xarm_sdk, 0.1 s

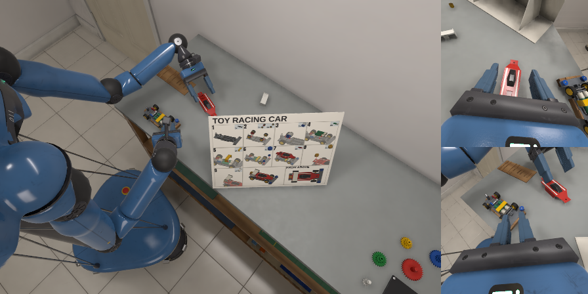R 399 -25 99, 41 71 -57, 86 -50 0, 20. L 602 36 66, -8 -83 -56, -100 10 -1, 66. Base. Camera 254 -555 1002, 25 35 -90, 79 -61 -2
right.set_servo_cartesian([399.0, -24.6, 98.8, 179.7, -54.9, 60.1])
right.set_gripper_position(185)
left.set_servo_cartesian([601.9, 35.6, 66.3, -179.5, -56.0, -96.1])
left.set_gripper_position(598)
base.move(0.0, 0.0, 0.0)

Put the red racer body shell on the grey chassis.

right.set_servo_cartesian([398.7, -24.3, 99.1, 179.7, -54.9, 60.1])
left.set_servo_cartesian([603.3, 30.6, 63.9, -179.5, -56.0, -98.0])
base.move(-0.1, 0.1, 0.0)
